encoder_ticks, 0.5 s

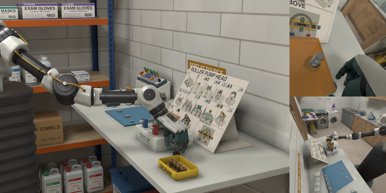R joints 33 49 45 20 -56 34, 435 -744 31, 0 0 -100, 51 -86 0, 22, tips 14 21 124, 15 73 126, 6 43 74, -10 40 66, -21 39 60. Torso joints 433. Base. Camera -451 -1739 554, 58 78 -24, 80 -60 0
2418,2601,2558,2274,1405,2430,22,14,21,124,15,73,126,6,43,74,-10,40,66,-21,39,60,433,0,0,2048

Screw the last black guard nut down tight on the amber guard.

2426,2591,2529,2264,1430,2425,22,15,21,124,15,73,126,6,44,73,-10,41,65,-21,39,60,433,0,0,2048
